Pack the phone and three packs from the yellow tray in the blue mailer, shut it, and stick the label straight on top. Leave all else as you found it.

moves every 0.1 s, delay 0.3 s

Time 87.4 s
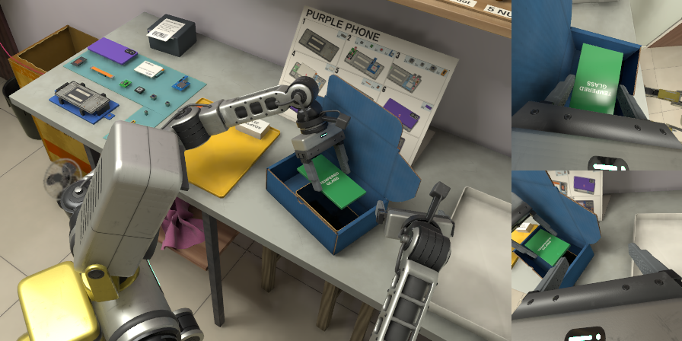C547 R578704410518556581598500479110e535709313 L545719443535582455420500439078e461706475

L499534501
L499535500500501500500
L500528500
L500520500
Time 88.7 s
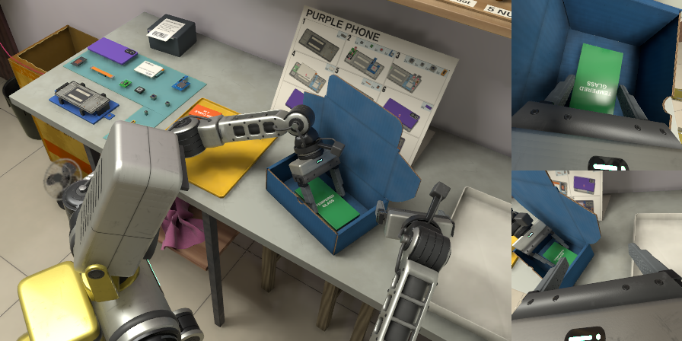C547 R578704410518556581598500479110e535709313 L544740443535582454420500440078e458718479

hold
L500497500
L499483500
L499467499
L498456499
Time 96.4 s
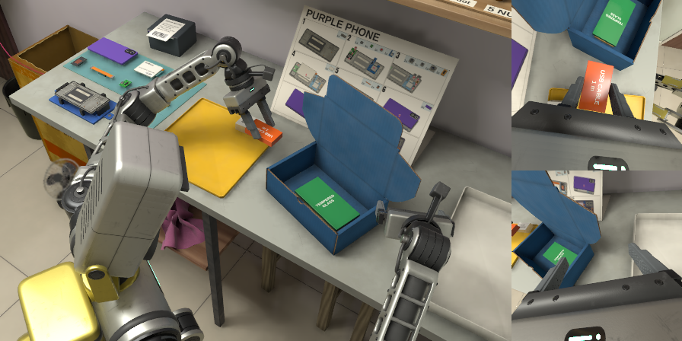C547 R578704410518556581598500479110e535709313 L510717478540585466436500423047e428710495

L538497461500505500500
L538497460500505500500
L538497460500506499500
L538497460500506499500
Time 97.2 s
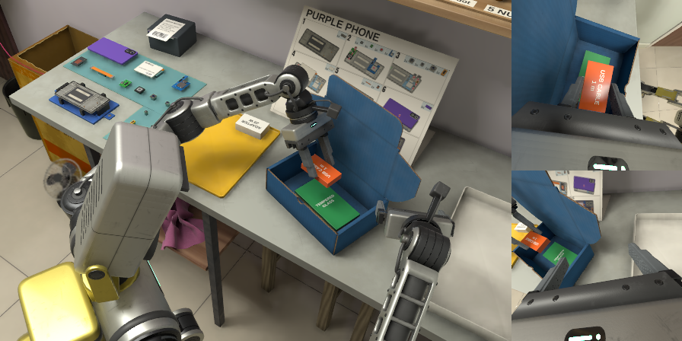C547 R578704410518556581598500479110e535709313 L542714443534585460424500435047e461702474

L512513488
L504511497
hold
hold
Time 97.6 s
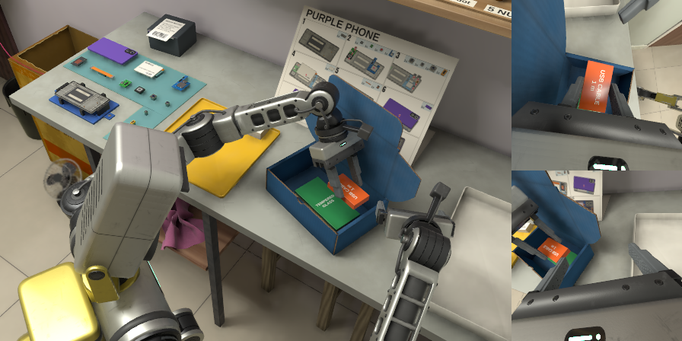C547 R578704410518556581598500479110e535709313 L553717432532585458420500440047e470700461

hold
L500512501
L499526501
L499533502
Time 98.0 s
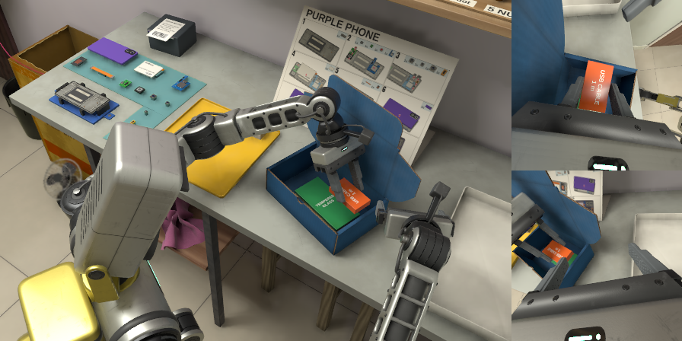C547 R578704410518556581598500479110e535709313 L553718432532585458420500440047e470701462

L499532501
L499526500
L500518500
L500511500
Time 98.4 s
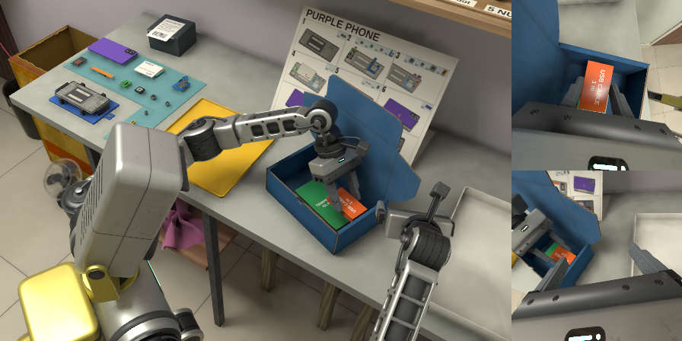C547 R578704410517556581598500479110e535709313 L553730432532585458420500440047e469709466

L500508500
L500505500
hold
hold
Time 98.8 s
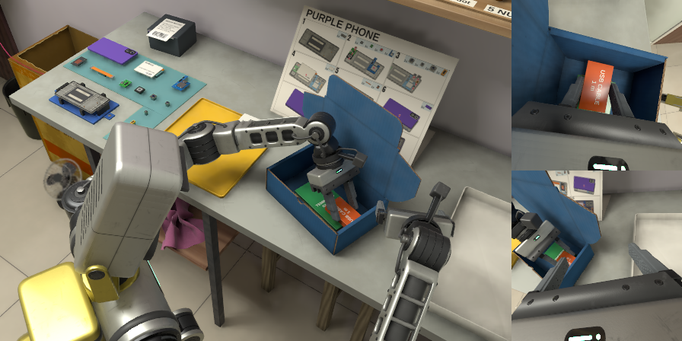C547 R578704410518556581598500479110e535709313 L553736432532585458420500440047e468713468

L500500500500500500513
hold
hold
hold
L500490500
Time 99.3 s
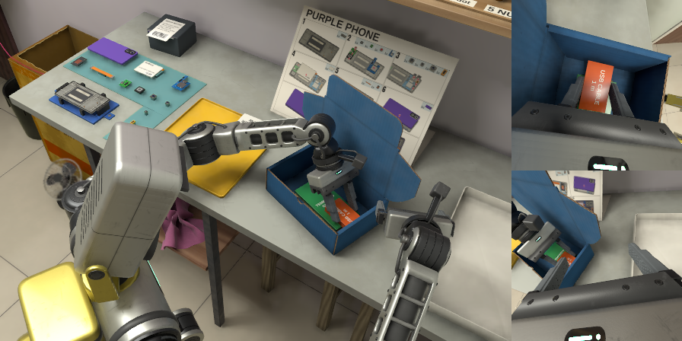C547 R578704410518556581598500479110e535709313 L553737432532585458420500440059e468713468

L499474500
L497460500
L495454502
L487459510500498500500
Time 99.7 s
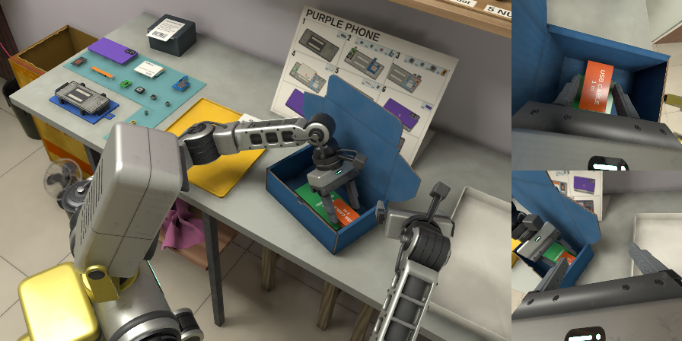C547 R578704410518556581598500479110e535709313 L553734432532585458420500440060e468710467

L476473524500496500500
L468486535500494500500
L465495539500494500500
L463499539500494501500
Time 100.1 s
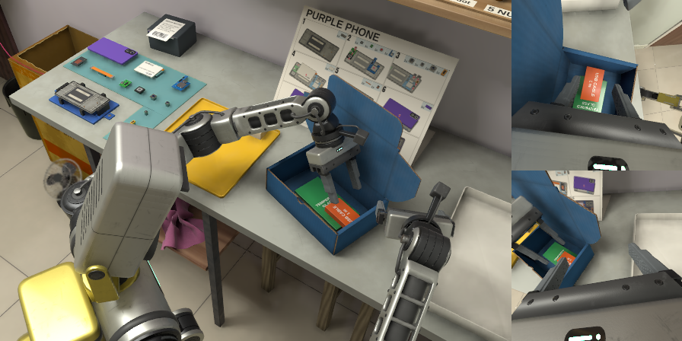C547 R578704410518556581598500479110e535709313 L549716435533585459421500438060e465702469

L463500540500494501500
L463500540500494500500
L464500540500494500500
L465500541499494501500
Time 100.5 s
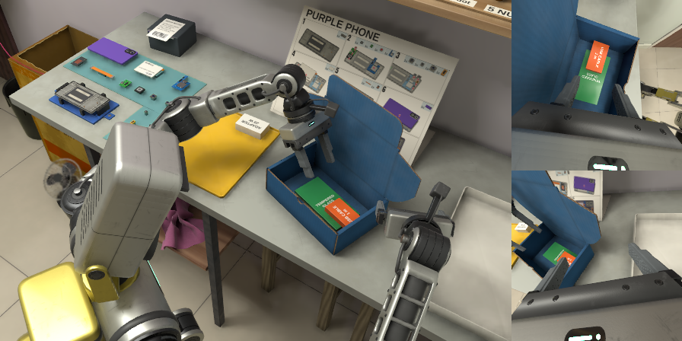C547 R578704410517556581598500479110e535709313 L533714452537585462428500431060e450705484

L466500542500494501500
L469501544500494500500
L472501546500494500500
L476503548500494500500
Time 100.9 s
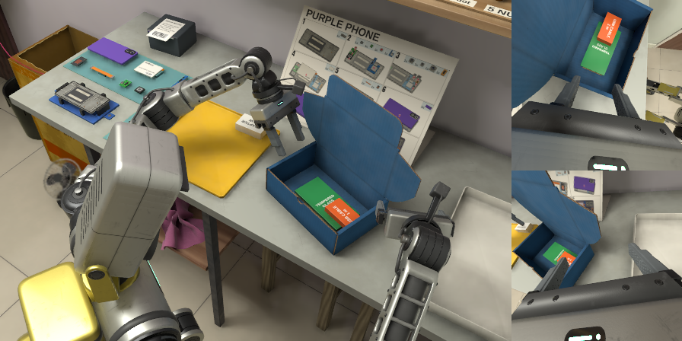C547 R578704410517556581598500479110e535709313 L518714470540585465434500424060e434708492

L479505549500494500500
L481510547500494501500
L483516543500495501500
L485523537500496500500
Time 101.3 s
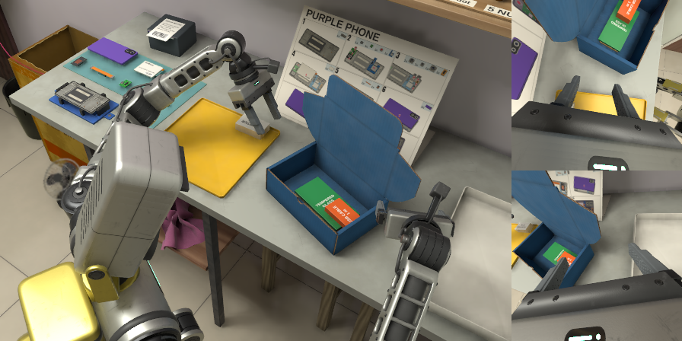C547 R578704410517556581598500479110e535709313 L507715491544585469442500419060e424709496

L487528530
L489527522501499500500
L493523514
L496515507
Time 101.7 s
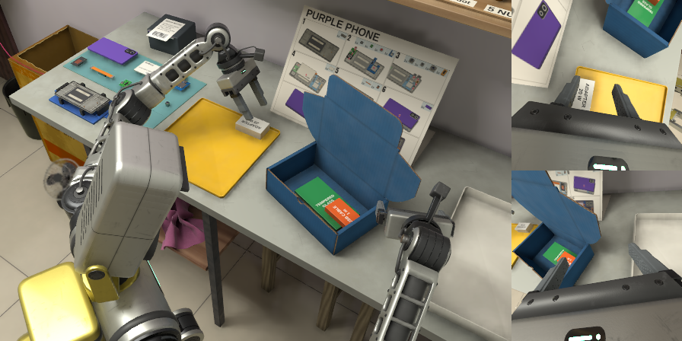C547 R578704410518556581598500479110e535709313 L500723508545585471447500415060e418713497

hold
L500501500
hold
hold
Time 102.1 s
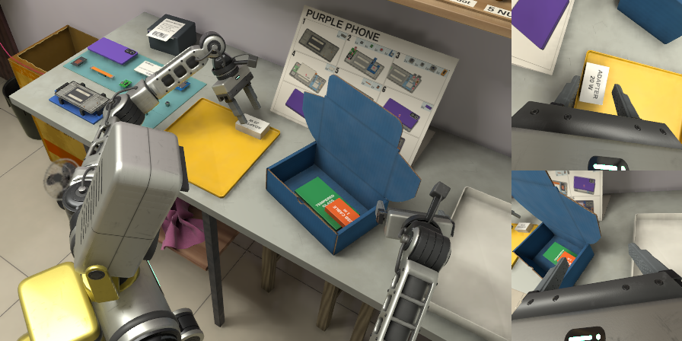C547 R578704410518556581598500479110e535709313 L497731514545585472448500415060e415715497

L506505497
L511511495
L509514496
L503513498
L500511500
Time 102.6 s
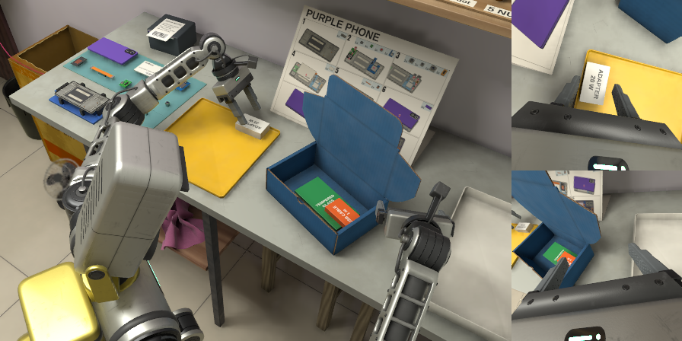C547 R578704410518556581598500479110e535709313 L499733513545585472448500415060e416716497

L500509501
L500505500
hold
hold
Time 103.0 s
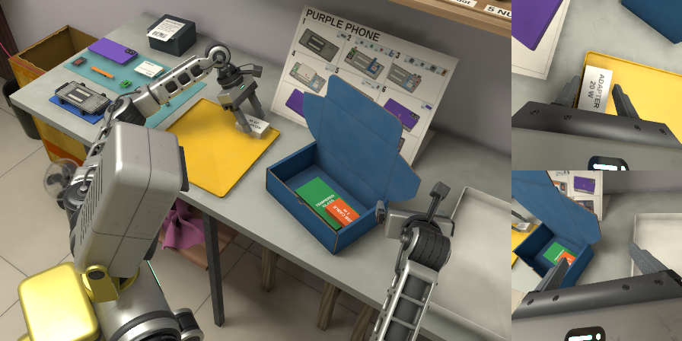C547 R578704410518556581598500479110e535709313 L500738512545585472448500415060e416718497

hold
L500500500500500500497
L500500500500500500496
hold
L500500500500500500497
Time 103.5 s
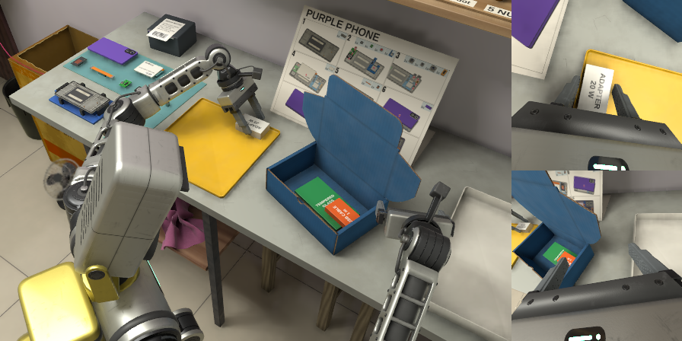C547 R578704410518556581598500479110e535709313 L500739512545585472448500415060e415718497

hold
L500500500500500500497
hold
L500500500500500500497
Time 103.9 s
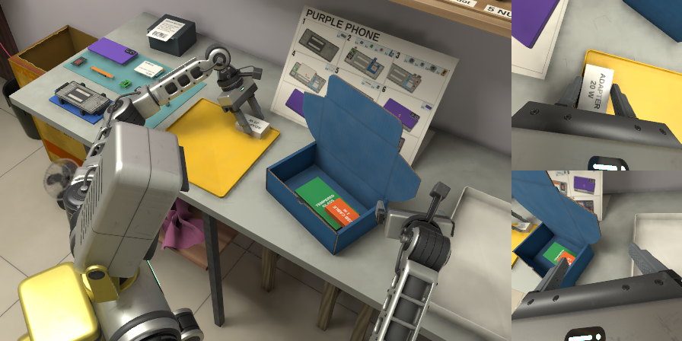C547 R578704410518556581598500479110e535709313 L500739512545585472448500415053e415718497

hold
hold
L500500500500500500496
L500500500500500500509
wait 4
L500485500
L501469498
L506458490
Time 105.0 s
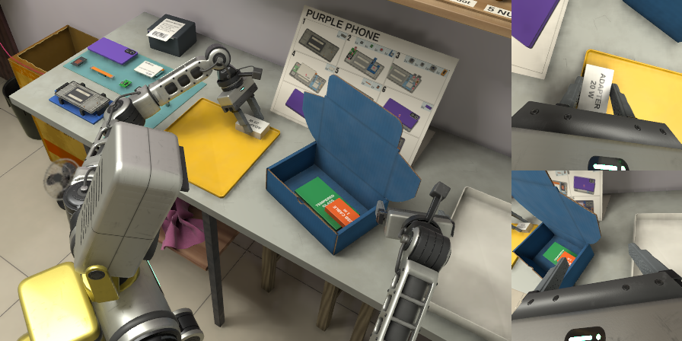C547 R578704410518556581598500479110e535709313 L500739512545585472448500415050e415718497

L511457481500501500500
L514465468500503500500
L515476457500506500500e513488497
L515486451500507500500
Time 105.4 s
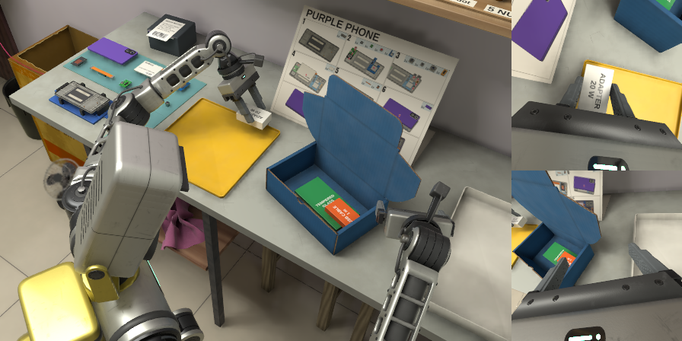C547 R578704410518556581598500479110e535709313 L503723508545585472447500415050e421712496

L516491449499508500500
L520494450499508500500
L525494452500509500500
L529495455500509500500
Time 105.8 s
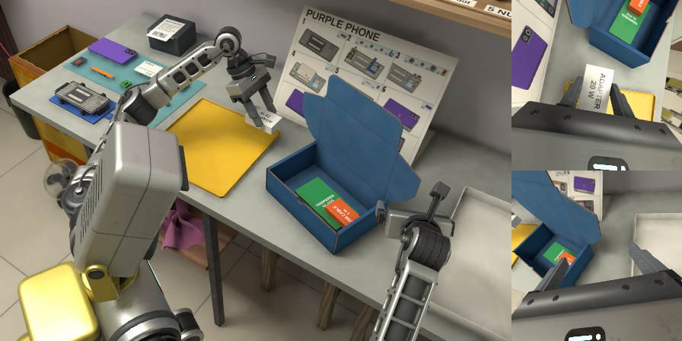C547 R578704410518556581598500479110e535709313 L509715488542585468439500421050e427709495

L533496458500508500500
L536497461500508500500
L538497462500508499500
L539498464500508499500
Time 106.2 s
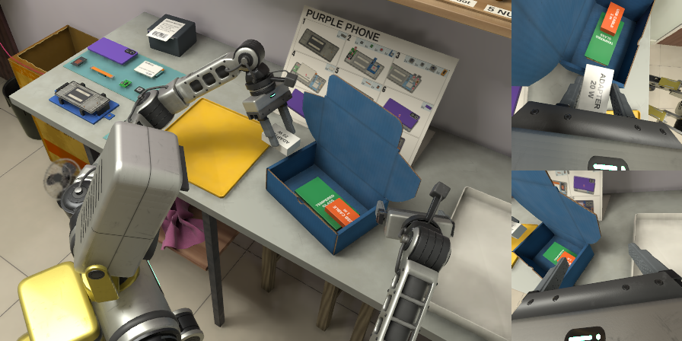C547 R578704410518556581598500479110e535709313 L521713468537585463430500429050e441706489

L536500468500507500500
L524507478500505500500
L511513490
L503511498
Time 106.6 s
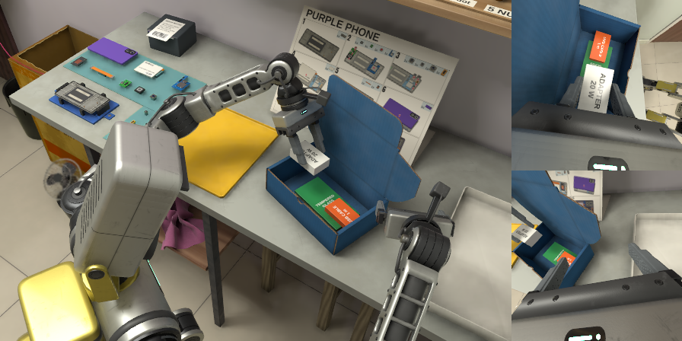C547 R578704410518556581598500479110e535709313 L537713452532585459422500438050e457702478

hold
hold
hold
L500512501
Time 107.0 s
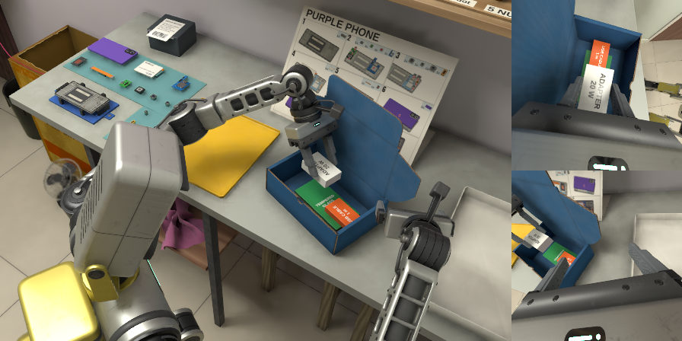C547 R578704410518556581598500479110e535709313 L540716449532585458420500439050e459704476

L500526501
L500533501
L500532500
L500525500
L500518500
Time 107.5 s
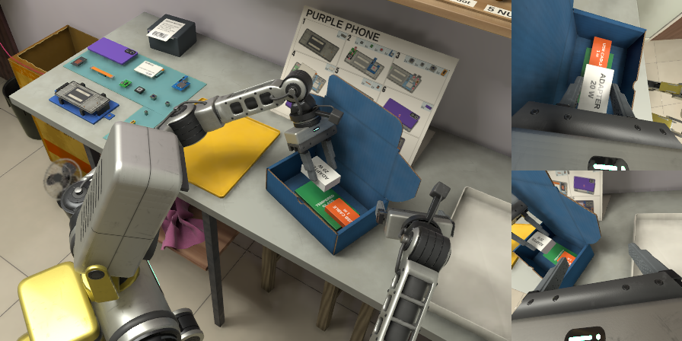C547 R578704410517556581598500479110e535709313 L540724449532585458421500439050e457710479

L500512500
L500509500
hold
hold
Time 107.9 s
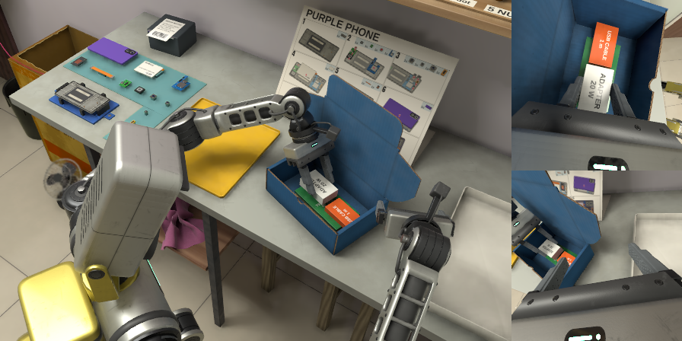C547 R578704410518556581598500479110e535709313 L540734449532585458420500439050e456715480

hold
R500500500500500500460 L500500500500501500511
R500500500500500500460
R500500500500500500460
R500500500500500500473
